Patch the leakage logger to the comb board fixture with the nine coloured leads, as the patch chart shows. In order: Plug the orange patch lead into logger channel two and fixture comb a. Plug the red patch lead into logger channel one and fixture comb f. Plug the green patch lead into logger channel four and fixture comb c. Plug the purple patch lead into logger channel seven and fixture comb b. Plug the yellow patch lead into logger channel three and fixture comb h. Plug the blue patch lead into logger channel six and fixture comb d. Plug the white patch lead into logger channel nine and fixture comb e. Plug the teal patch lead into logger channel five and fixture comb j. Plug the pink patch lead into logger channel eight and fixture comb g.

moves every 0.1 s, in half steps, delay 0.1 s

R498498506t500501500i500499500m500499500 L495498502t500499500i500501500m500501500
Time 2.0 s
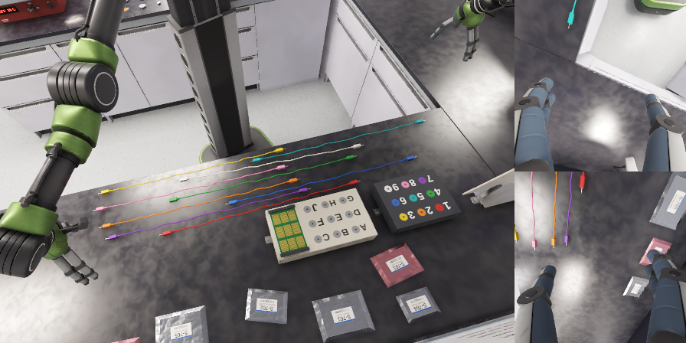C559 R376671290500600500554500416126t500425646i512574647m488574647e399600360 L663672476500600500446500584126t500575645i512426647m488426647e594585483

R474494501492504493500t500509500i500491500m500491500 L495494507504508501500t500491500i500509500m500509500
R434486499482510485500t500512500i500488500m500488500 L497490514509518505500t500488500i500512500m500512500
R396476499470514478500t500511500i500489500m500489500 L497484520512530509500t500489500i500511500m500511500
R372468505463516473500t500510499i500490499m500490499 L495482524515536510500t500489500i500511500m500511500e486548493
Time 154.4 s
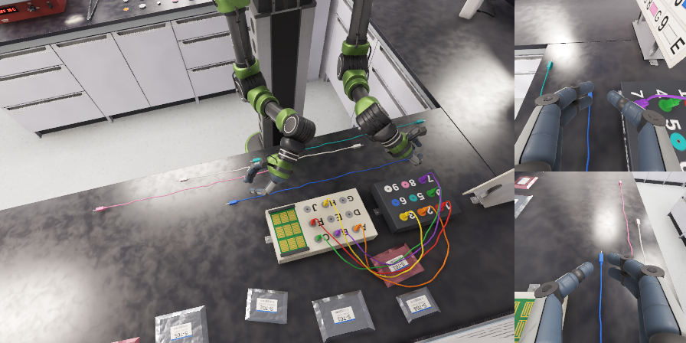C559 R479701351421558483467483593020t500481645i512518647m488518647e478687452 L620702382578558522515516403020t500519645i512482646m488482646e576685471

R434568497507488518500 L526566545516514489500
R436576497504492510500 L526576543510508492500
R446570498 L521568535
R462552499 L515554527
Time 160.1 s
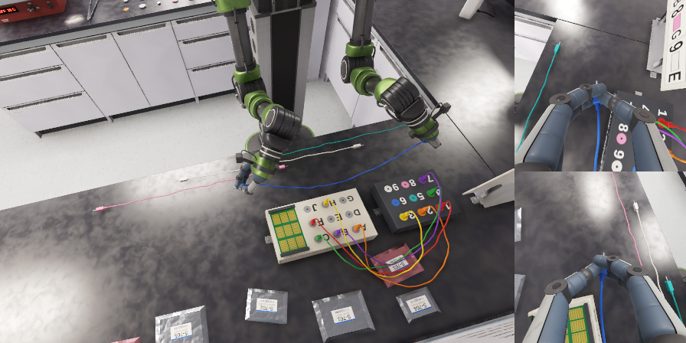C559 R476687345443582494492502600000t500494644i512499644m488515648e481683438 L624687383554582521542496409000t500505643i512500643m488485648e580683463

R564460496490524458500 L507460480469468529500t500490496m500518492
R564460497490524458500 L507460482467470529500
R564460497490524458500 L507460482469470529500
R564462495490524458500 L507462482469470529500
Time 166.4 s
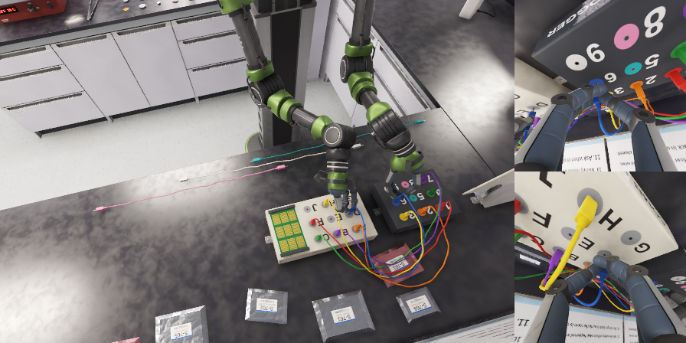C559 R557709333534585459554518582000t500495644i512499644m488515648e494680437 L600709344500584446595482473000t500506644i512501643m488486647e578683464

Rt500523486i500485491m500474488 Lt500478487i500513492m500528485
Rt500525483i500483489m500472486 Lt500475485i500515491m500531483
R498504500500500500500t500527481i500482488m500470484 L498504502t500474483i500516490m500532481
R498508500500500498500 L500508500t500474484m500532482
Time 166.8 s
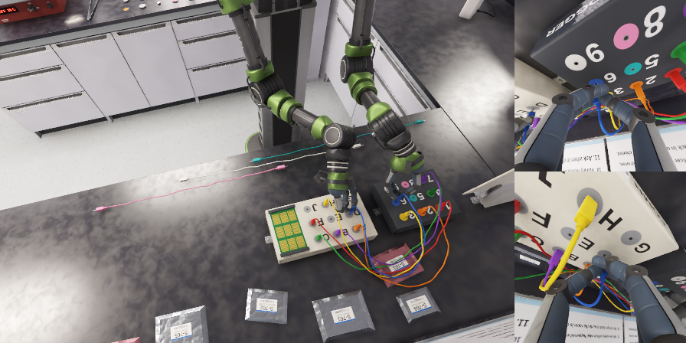C559 R557709333534585459554518582000t500496643i512497643m488515647e494680437 L600710344500584446595482473000t500505644i512503642m488486647e579683464

R498512500 L500512500498500502500t500475484i500514491
R498518500502500496500 L500518500498500504500
R498520498502500494500 L500520500498500506500
R496524498502500492500 L502524500498500506500
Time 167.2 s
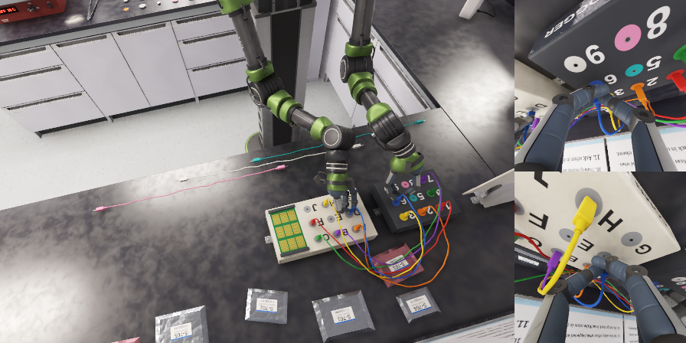C559 R557710333536584459554517582000t500497642i512497643m488515647e494680437 L600711344499583444595483473000t500505643i512503642m488486647e579683465

R498528498502500494500 L502528500500500506500
R498528498502500496500 L502530498500500504500
R500524498502500498500 L500524498500500504500
hold
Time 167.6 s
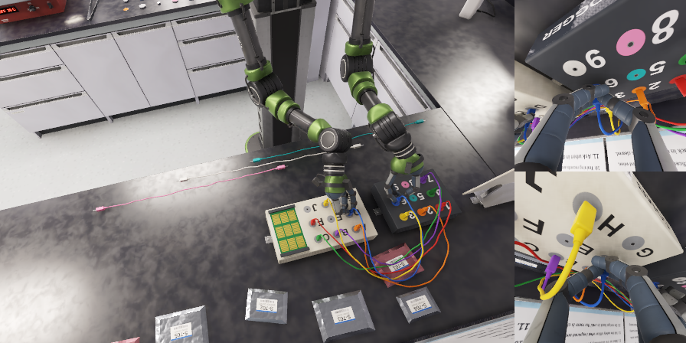C559 R557712332539583459555514582000t500497642i512497643m488516647e493680437 L600712344496582443595485473000t500504643i512503642m488486647e579683465

hold
Lt500476486m500533481
hold
Lt500473481m500529485
R500518500
R500512500 L500514500
R500506500 L498506502
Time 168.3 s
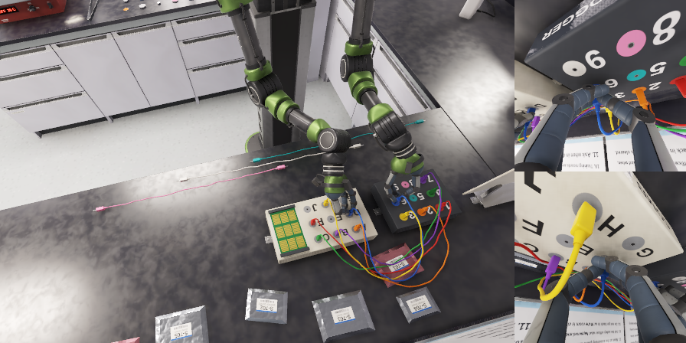C559 R557712332540582459555514582000t500497642i512497643m488516647e493680437 L600712344496581442595486473000t500503642i512503642m488485647e579683465

R500500500 L498500502
R500494500 L498494502
R498494502 L498494502
R500494502 L498494504
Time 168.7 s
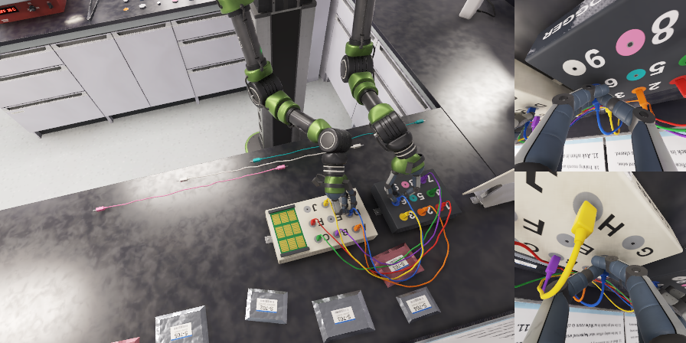C559 R557712332539583460555513582000t500497642i512497643m488516647e493680437 L600712344495582443595487473000t500503642i512503642m488485647e579683465

Lt500476484i500513492m500529486
Lt500481489i500509495m500524489
Lt500486493i500504498m500520492
Lt500485492i500505497
Rt500522485i500486491m500472486 Lt500492496i500503498m500511496
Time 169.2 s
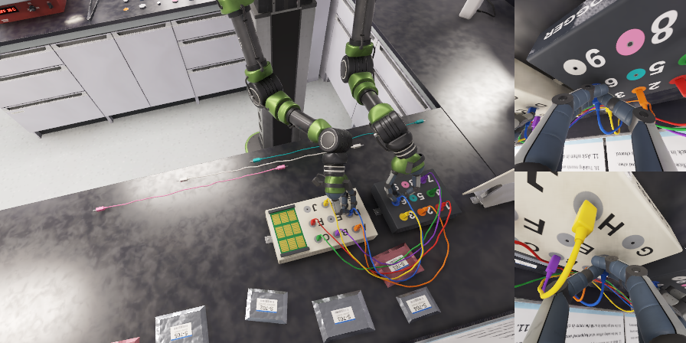C559 R557712332539583461555513582000t500497642i512497643m488516647e493680437 L600712344496582444595487473000t500504643i512502643m488485647e579683466

R498498502t500508495i500500498m500483493 L500498502t500499499i500502499m500501500
Rt500491502i500515503m500497498 L500500502t500501500i500500499m500499500
R498500500t500484504i500520504m500502500 Lt500502499i500499499m500498499
R498500500t500483504i500518504m500503499 Lt500503499i500497500m500497499
Rt500487503 Lt500508500i500488502m500494499
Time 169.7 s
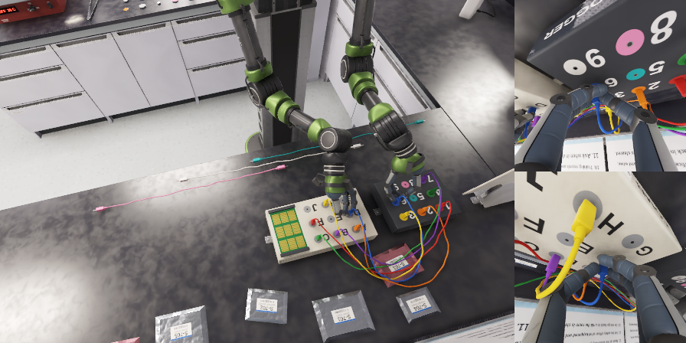C559 R557712332539583460555514582009t500487644i512510645m488517647e493680438 L600712344496582443595487473000t500507643i512501642m488482648e579683466

R498496502t500496501 L498496500502500498500t500510502i500485503m500494499
R500490504500500502500 L496488500t500509503i500485504m500497500
R502484506500500504500t500502499i500502500 L494482500504502498500t500506502i500490503m500502500
R504480506500500506500m500499500 L492478502504502498500i500494502m500505500
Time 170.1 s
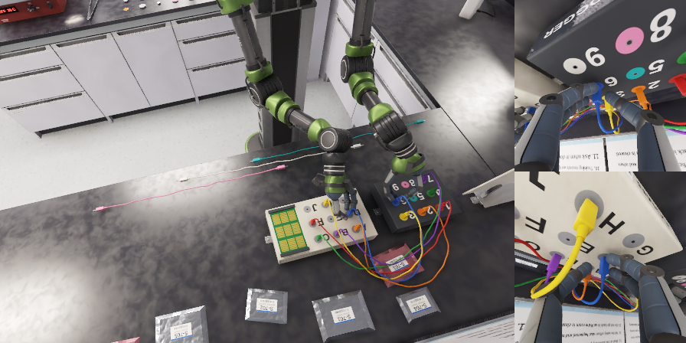C559 R557711332539583460555514582021t500480646i512518647m488519646e493680437 L600711344496583444595486473018t500517645i512486646m488477647e579683465

R504482506 L494480502504502498500
R502486504 Lt500501500
R500492504500500502500 L498492500502500498500i500499500
hold
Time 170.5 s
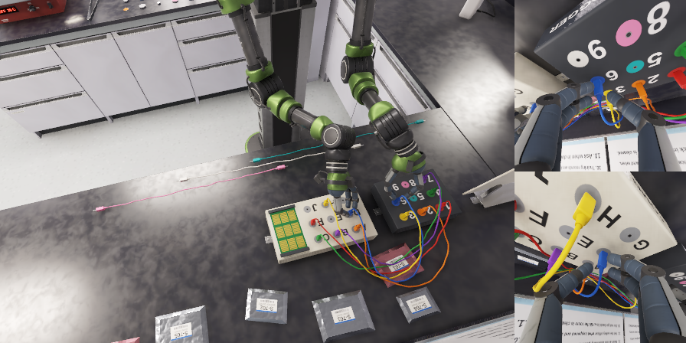C559 R557709333537584460555515582020t500481645i512518647m488518646e494680437 L599709344496584446595486472019t500518645i512483646m488482647e579683464

hold
hold
R500492502 L498492504
R498482506 L498484508
R497464514 L495464514
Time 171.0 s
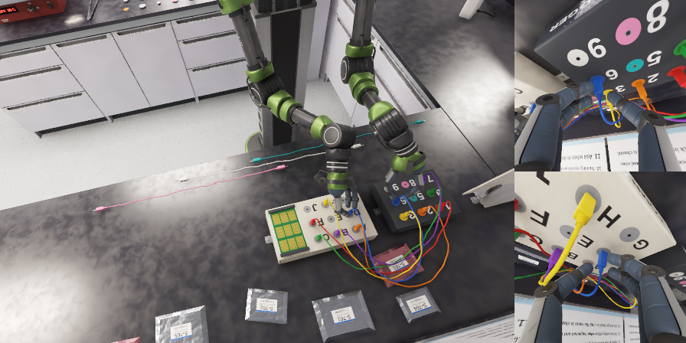C559 R557708333536584460555515582020t500481645i512518647m488518646e494680437 L599708344497584446595486472020t500519645i512482646m488482647e579683463

R493444524 L495446524
R490424542 L490424542
R484412557 L486410557
R471414569502498504500 L481412571504502496500
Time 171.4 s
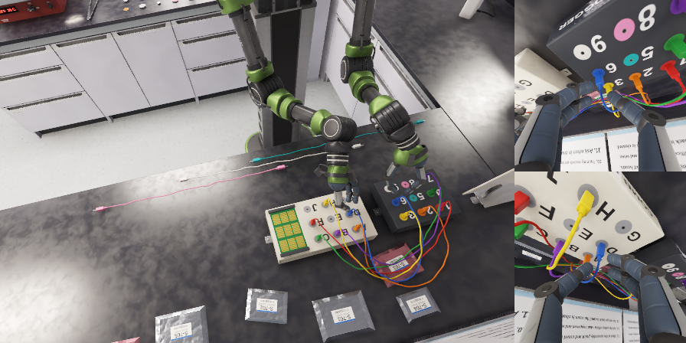C559 R556701336536584460555515582020t500481645i512518647m488518646e494680438 L599701347497584446595485472020t500519645i512482646m488482647e579683464

R459426572504494510500 L479426575508506492500
R440450562507490518500 L479452567517512487500
R424476549511486528500 L482476557523518481500
R409498534513484535500 L484498547529522477500
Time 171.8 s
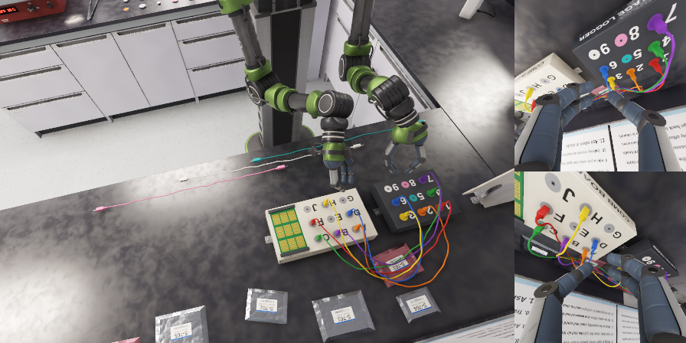C559 R551689347534586462552517584020t500481645i512518647m488518646e491682442 L595689358498586449594483469020t500519645i512482646m488482647e578684468

R401512526515482539500 L484510539531524473500
R397516522514480541500 L485516537533526471500
R395518522514480541500 L485518537533526469500
R395518522514478543500 L485520537533528469500
